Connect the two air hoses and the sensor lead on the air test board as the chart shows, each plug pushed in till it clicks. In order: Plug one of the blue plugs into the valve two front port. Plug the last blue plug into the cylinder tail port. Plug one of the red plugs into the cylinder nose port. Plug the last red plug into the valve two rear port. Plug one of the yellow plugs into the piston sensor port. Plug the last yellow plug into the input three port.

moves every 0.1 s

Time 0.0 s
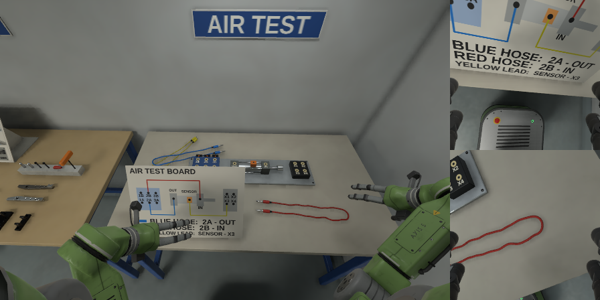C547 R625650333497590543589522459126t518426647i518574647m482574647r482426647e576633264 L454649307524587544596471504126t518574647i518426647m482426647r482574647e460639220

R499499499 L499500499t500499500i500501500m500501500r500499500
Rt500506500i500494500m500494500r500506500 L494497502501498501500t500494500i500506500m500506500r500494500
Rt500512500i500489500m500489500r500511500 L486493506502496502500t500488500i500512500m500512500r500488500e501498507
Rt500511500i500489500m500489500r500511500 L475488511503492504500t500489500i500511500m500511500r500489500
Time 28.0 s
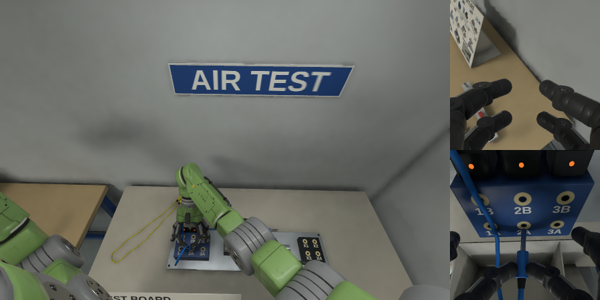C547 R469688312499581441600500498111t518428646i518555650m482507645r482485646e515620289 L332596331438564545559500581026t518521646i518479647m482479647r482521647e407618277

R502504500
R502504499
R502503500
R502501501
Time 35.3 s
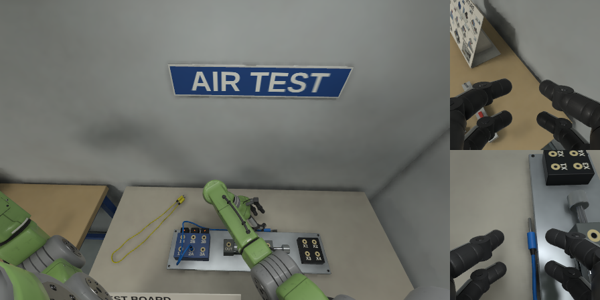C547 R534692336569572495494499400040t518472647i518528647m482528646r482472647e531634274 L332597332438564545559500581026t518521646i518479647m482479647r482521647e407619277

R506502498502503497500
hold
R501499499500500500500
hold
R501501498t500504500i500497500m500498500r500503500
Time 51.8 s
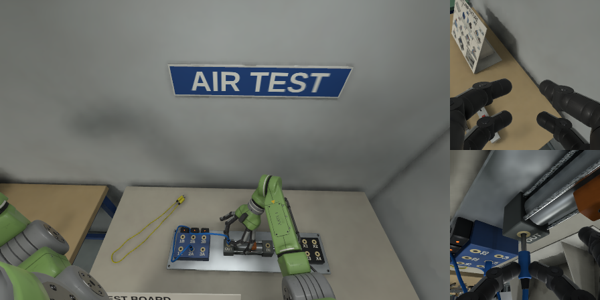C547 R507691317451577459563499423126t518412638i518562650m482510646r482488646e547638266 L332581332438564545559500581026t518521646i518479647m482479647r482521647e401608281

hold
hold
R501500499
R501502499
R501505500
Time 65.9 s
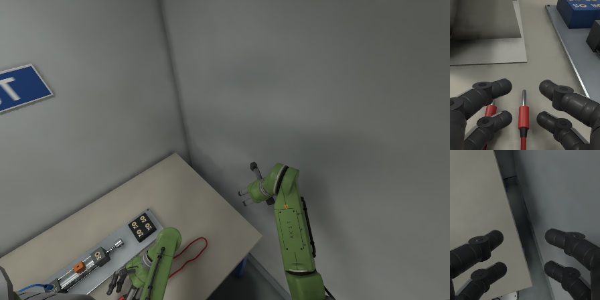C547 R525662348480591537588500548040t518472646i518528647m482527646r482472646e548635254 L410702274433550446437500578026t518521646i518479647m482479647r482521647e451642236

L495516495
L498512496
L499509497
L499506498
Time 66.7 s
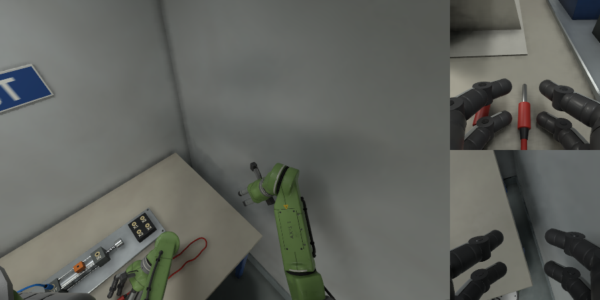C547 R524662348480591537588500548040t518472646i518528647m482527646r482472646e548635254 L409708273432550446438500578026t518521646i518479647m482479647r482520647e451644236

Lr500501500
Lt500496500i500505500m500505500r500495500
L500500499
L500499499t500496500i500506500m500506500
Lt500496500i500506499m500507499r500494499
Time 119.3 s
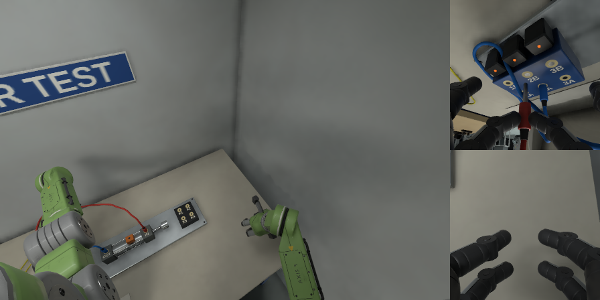C547 R527685330480591537588500548026t518479646i518521646m482521646r482480646e552640231 L355684305491580440599500485107t518571646i518448651m482489646r482511646e411611288

L501503498501500501500
L501504496501500501500
L502504496501500501500
L501504496502500501500
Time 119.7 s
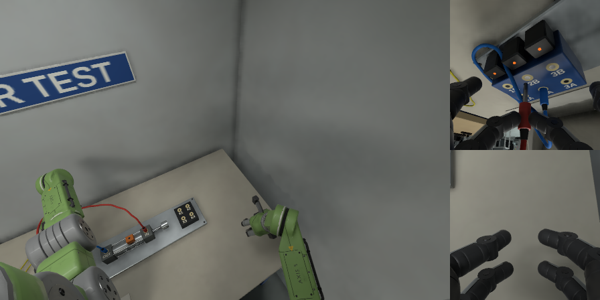C547 R527685330480591537588500548026t518479646i518521646m482521646r482480646e552640231 L355686304490581442599501485107t518571646i518448651m482489646r482511646e412613286

L501504496
L501505496501500501500
L502505498501500501500
L502505498
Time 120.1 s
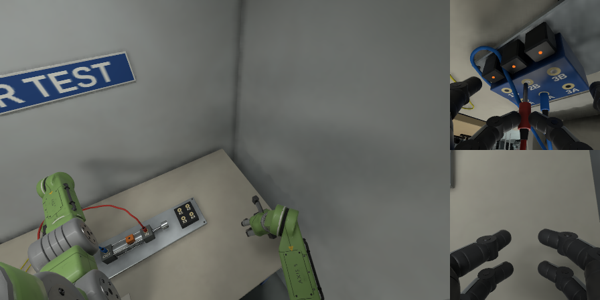C547 R527685330480591537588500548026t518479646i518521646m482521646r482480646e552640231 L355688303489581443599502485107t518571646i518448651m482489646r482511646e413615285

L501504498501500500500
L501503498
L501501498
L501500497
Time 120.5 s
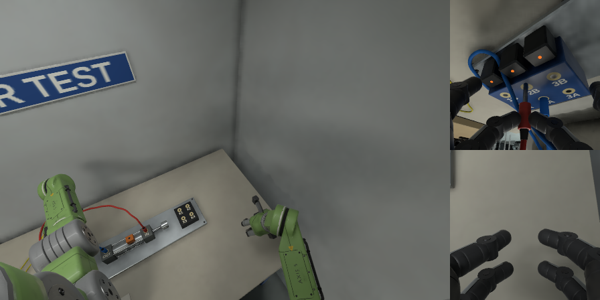C547 R527685330480591537588500548026t518479646i518521646m482521646r482480646e552640231 L356690303489582444599502485107t518571646i518448651m482489646r482511646e413615285

L501499495
L501499493
L501498493
L501499494
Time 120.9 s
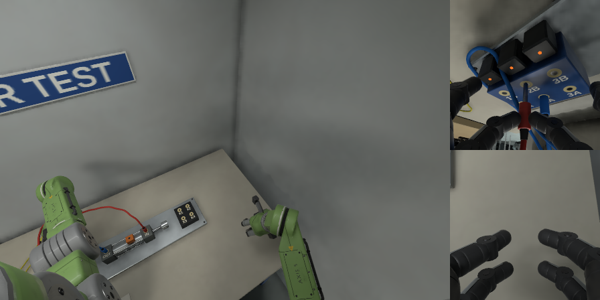C547 R527685330480591537588500548026t518479646i518521646m482521646r482480646e552640231 L356690301489582444599502485107t518571646i518448651m482489646r482511646e414616283

L501499495
hold
hold
hold
L501500499
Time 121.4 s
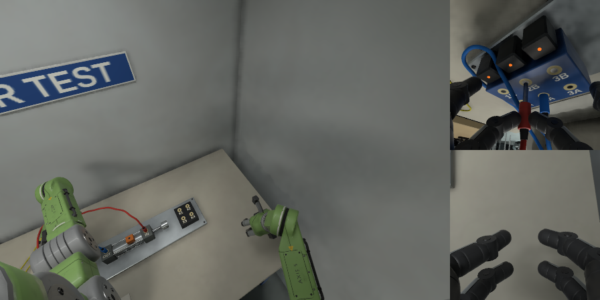C547 R527685330480591537588500548026t518479646i518521646m482521646r482480646e552640231 L356690300489582444599502485107t518571646i518448651m482489646r482511646e414617282

L501502499
L501503499
L501504499
L501504499
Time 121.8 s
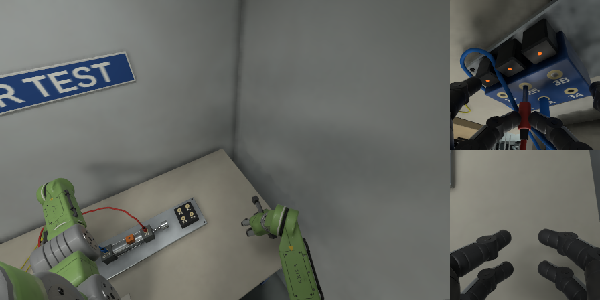C547 R527685330480591537588500548026t518479646i518521646m482521646r482480646e552640231 L356692300489582444599502485107t518571646i518448651m482489646r482511646e414617282

L501502499
hold
hold
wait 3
L501502498
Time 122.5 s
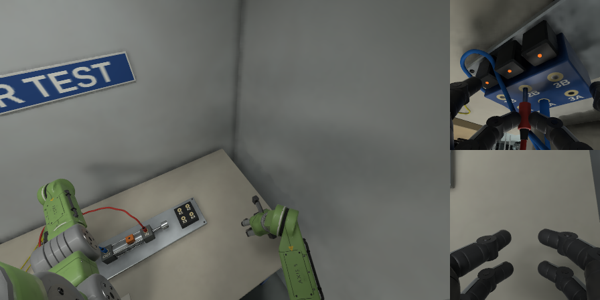C547 R527685330480591537588500548026t518479646i518521646m482521646r482480646e552640231 L356692300489582444599502485107t518571646i518448651m482489646r482511646e414617282

L501505498
L501506498
L501508498
L501509498
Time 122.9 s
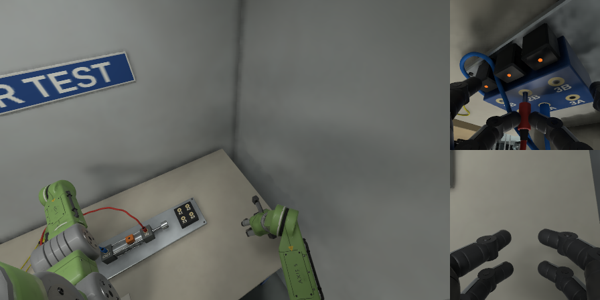C547 R527685330480591537588500548026t518479646i518521646m482521646r482480646e552640231 L355694300489582444599503485107t518571646i518448651m482489646r482511646e413617283

L501509498
L502510498
L502511497
L501513497
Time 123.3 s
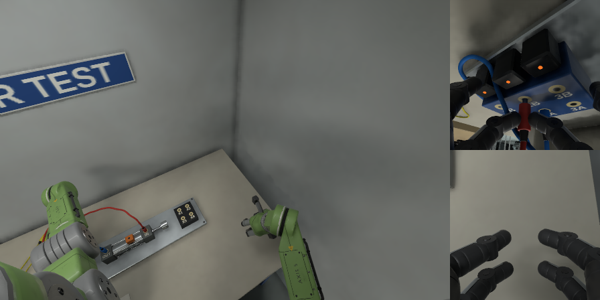C547 R527685330480590537588500548026t518479646i518521646m482521646r482480646e551640231 L355696300489582443599503485107t518571646i518448651m482489646r482511646e412618284

L501513498
L501511497
L502509497
hold
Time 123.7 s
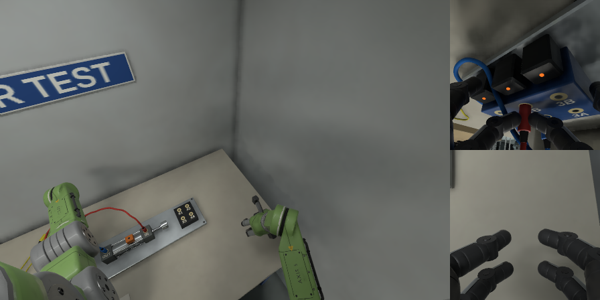C547 R527685330480590537588500548026t518479646i518521646m482521646r482480646e551640231 L354698300488581443599503485107t518571646i518448651m482489646r482511646e411618285

L501508497
L501506497
L501504497
L501501497
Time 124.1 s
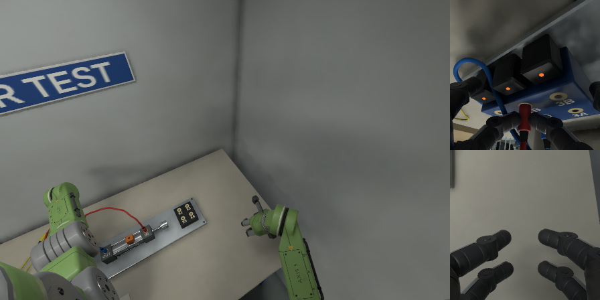C547 R527685330480591537588500548026t518479646i518521646m482521646r482480646e551640231 L355698300489581443599503485107t518571646i518448651m482489646r482511646e412618285

L501498497
L501497497
L501497497
hold
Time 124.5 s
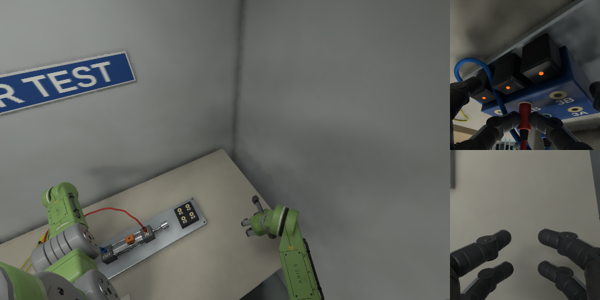C547 R527685330480591537588500548026t518479646i518521646m482521646r482480646e552639231 L356698299489582444599502485107t518571646i518448651m482489646r482511646e413618283

L501497497
hold
hold
Lt500506499i500484497m500497499r500503499
Lm500494499r500506499
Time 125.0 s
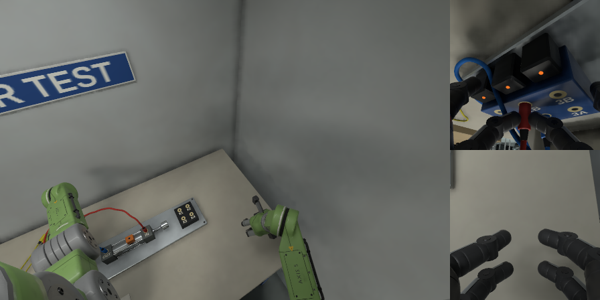C547 R527685330480591537588500548026t518479646i518521646m482521646r482480646e552639231 L356698299489582444599502485113t518573646i518444650m482488646r482512646e413618283

Lt500506498i500484496m500494499r500506499
Lt500507497i500485494m500494498r500506498
L501499499t500507497i500487495m500491500r500509500
Lt500506498m500488502r500511502
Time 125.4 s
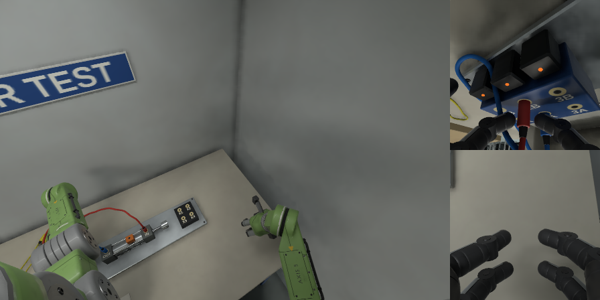C547 R527685330480591537588500548026t518479646i518521646m482521646r482480646e552640231 L355697299489582444599502485126t518582643i518424645m482482644r482519644e413618283

Lt500505498i500495498
Lt500505498i500496499m500493502
Li500496499
Lt500500499i500497499
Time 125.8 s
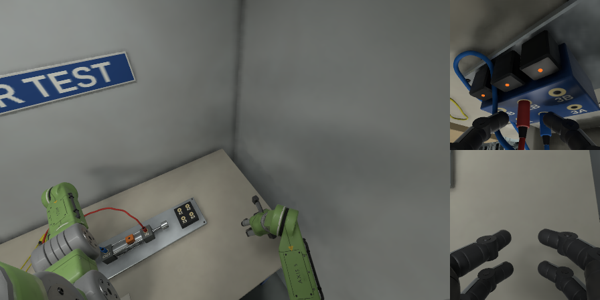C547 R527685330480591537588500548026t518479646i518521646m482521646r482480646e552640231 L355697299489582444599503485126t518589640i518417642m482476646r482528646e413618283

Lt500498500i500498499
Lt500498501
L501498500t500484507i500513505
L501493503t500478506i500519505
